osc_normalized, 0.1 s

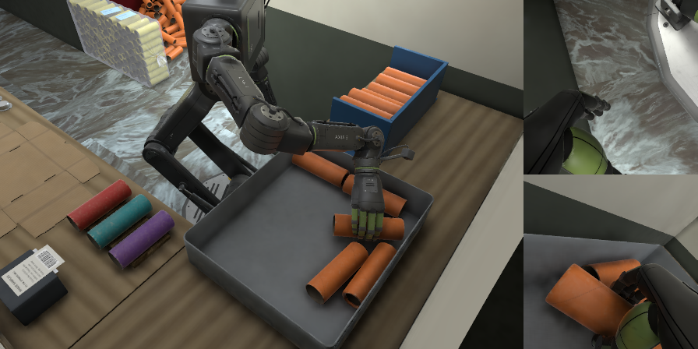R 512 -466 852, 5 -23 -97, 16 -96 24, 48, tips 15 16 124, 21 79 126, 4 79 125, -13 79 122, -27 78 109. L 37 343 355, -68 15 -72, -73 -9 67, 96, tips 15 12 123, 21 -106 124, 4 -106 125, -13 -107 122, -28 -104 102. Base. Camera 397 -1139 1685, -17 68 -71, 97 23 -1

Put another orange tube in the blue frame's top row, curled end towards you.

[-0.002, 0.096, 0.126, 0.024, 0.011, 0.125, 0.32, 0.000, 0.000, 0.000, 0.000, 0.000, 0.000, 0.000, 0.000, 0.000, 0.000, 0.000, 0.000, 0.000, 0.000, 0.000, 0.000, 0.000, 0.000, 0.000, 0.000, 0.000, -1.00, 0.000, 0.000, 0.000, 0.000, 0.000, 0.000, 0.000, 0.000, 0.000, 0.000, 0.000, 0.000, 0.000, 0.000, 0.000, 0.000, 0.000, 0.000]
